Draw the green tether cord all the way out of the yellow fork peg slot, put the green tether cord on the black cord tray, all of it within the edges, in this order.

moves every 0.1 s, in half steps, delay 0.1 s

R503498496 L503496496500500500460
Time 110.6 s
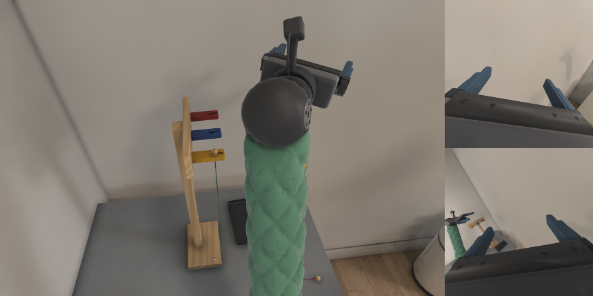C541 R717538410416507554555511583110e847627368 L539555379544507589589512455110e526665280

L500500496499496498460
L495504494496488497460
L490512489494480497460
L484518483490470494470
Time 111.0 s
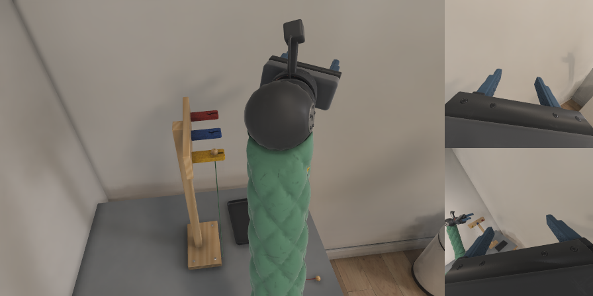C541 R717538410416507554555511583110e847627368 L537556379539508592591510460064e527666279

L483522480489466492500
L482522478489464492500
L483522480487464493500
L483522480487464493500
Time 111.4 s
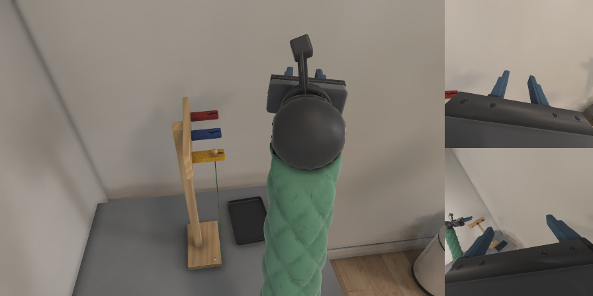C541 R717538410416507554555511583110e847627368 L533562375517514598599502483040e527668272

L482522478489466492500
L483524477488466490500
L484524474486464491500
L483522473487464493500
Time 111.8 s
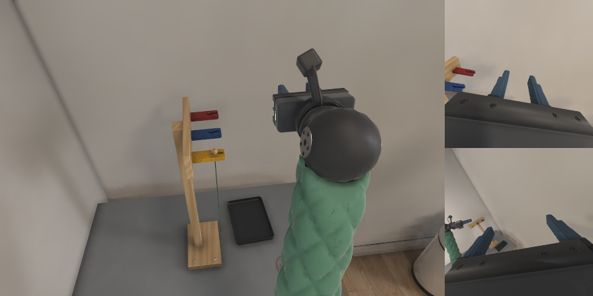C541 R717538410416507554555511583110e846627368 L528568370490524597599495512040e526669265

L484522474487466493500
L484522474487466493500
L483522475487464493500
L484524474489464492500
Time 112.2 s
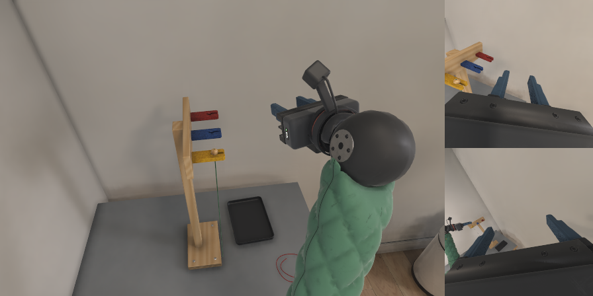C541 R717538410416507554555511583110e846627368 L525573366470532590594492534040e525667262

L484524474489464492500
L483524473487464493500
L483522473486466491500
L483524473486466491500e481460476
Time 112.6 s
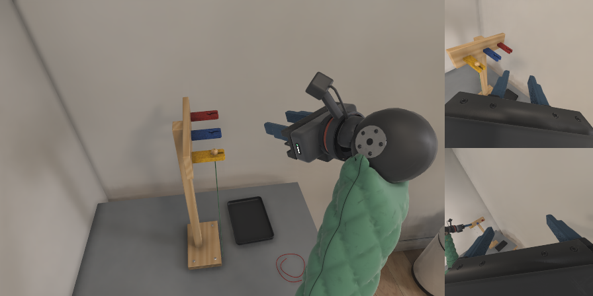C541 R717538410416507554555511583110e846627368 L521579361450541577581491557040e523664259

L483524475487464493500e476448463
L481524476487464493500e474436455
L481522476489464492500e475430457
L482524478488466490500e477430465
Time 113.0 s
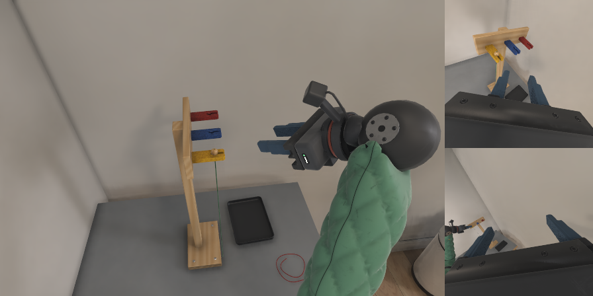C541 R717538410416507554555511583110e846627368 L516585356436550558564492577040e519655252

L479524482486466491500e477426469
L478522484487464493500e478424475
L485518488490470494500e483432484
L489512492493480495500e487444489
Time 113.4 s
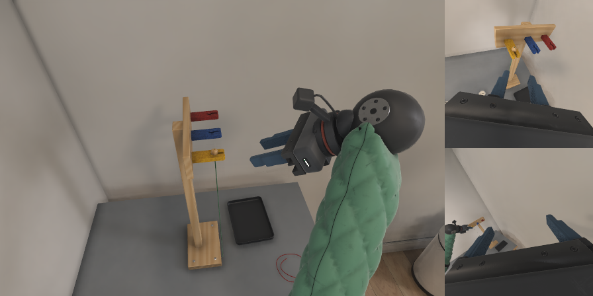C541 R717538410416507554555511583110e847627368 L511590353427558536541496591040e515641245

L493506495495488496500e489448483
L495504494496488497500e490444485
L495502494496488497500e491440487
L496502497496490497500e492438484
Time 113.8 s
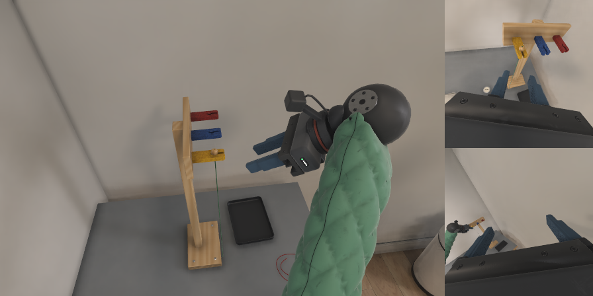C541 R717538410416507554555511583110e846627368 L509593352425561526531499595040e513631241

L497500499497494499500
L502498499497496499500e495474498
hold
L504496498500500500500
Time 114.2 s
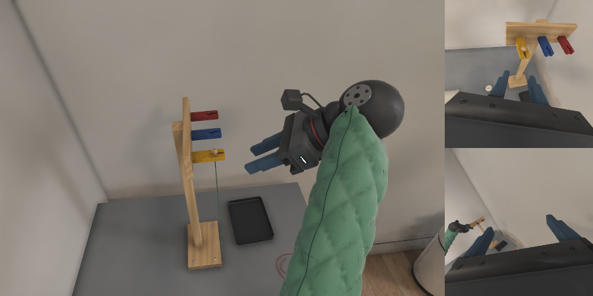C541 R717538410416507554555511583110e847627368 L508594352425563521527500596040e512623239

L501496497
L495502498
L481512503
L467526506
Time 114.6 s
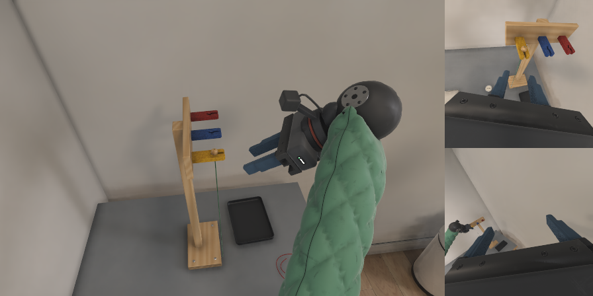C541 R717538410416507554555511583110e846627368 L507594353425563521527500596040e512623239

L455536510
L449540511
L450538513
L458534511
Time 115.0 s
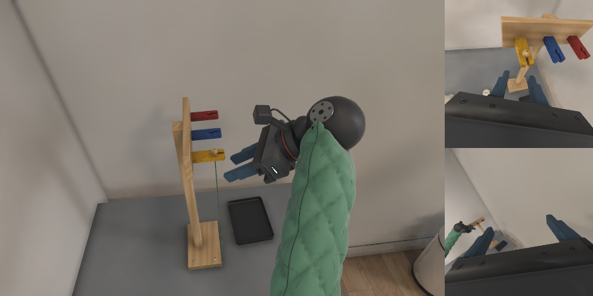C541 R717538410416507554555511583110e846627368 L497603355425563521527500596040e513627236

L466528509
L475518504e500494496
L485510501
L494504501
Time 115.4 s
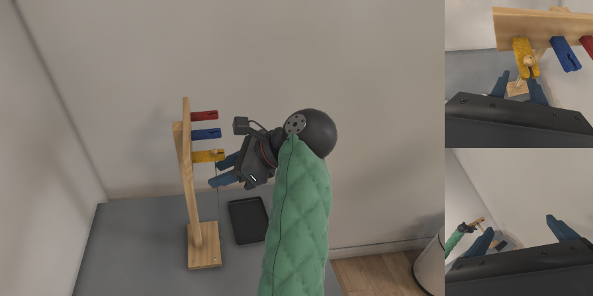C541 R717538410416507554555511583110e847627368 L490609357425563521527500596040e513629234

hold
hold
hold
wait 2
L504492495
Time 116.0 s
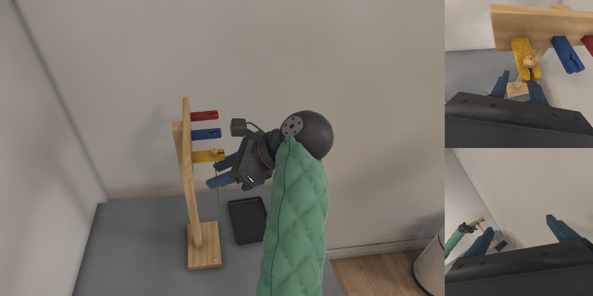C541 R717538410416507554555511583110e847627368 L489610358425563521527500596040e513629233

L503492494
hold
L503494496
L504494498
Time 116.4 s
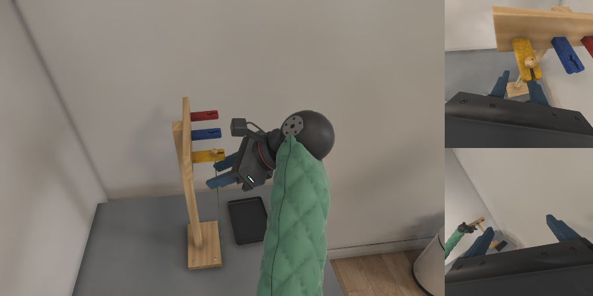C541 R717538410416507554555511583110e847627368 L489609357425563521527500596040e514629233

hold
L504496498500500500460
hold
hold
hold
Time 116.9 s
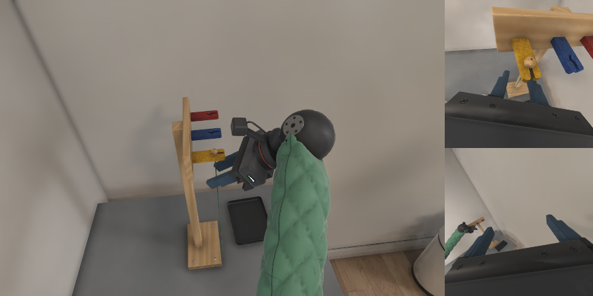C541 R717538410416507554555511583110e847627368 L489609357425563521527500596038e513629233

hold
hold
L505496497
L511496499
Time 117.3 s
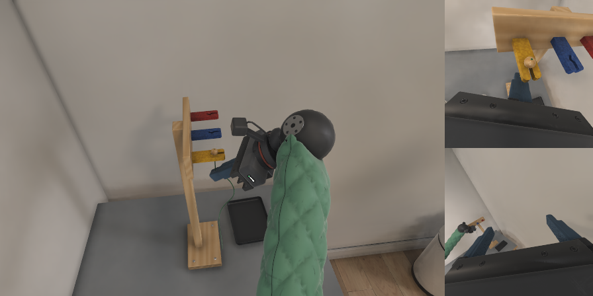C541 R717538410416507554555511583110e847627368 L489609357425563521527500596000e513629233

L521492500
L530486502
L538478503
L538470503
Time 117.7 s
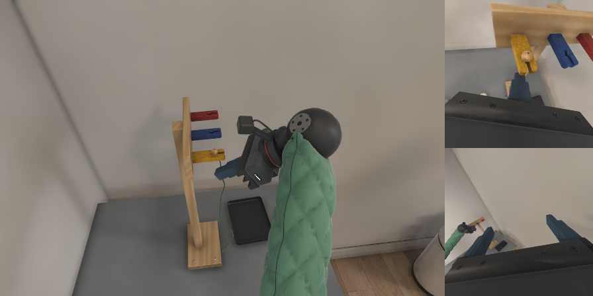C541 R717538410416507554555511583110e847627368 L493608358425563521527500596000e513628234

L535460502
L530454500
L525450500
L525450500
